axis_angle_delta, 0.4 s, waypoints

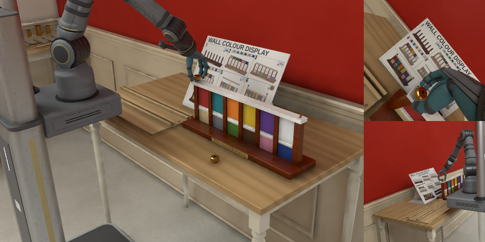R 420 -215 969, -1 -1 -100, 100 8 -1, 36, tips 12 15 105, 20 64 106, 5 64 106. Base. Camera -530 -1346 1461, 56 72 -41, 78 -63 -5

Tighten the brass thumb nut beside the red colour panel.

position: 0.0 0.0 0.0; rotation: 0.01 0.00 1.00 58.9; gripper: 3.6; thumb: 0.0 0.0 0.0; index: 0.0 0.1 0.0; middle: 0.0 0.0 0.0
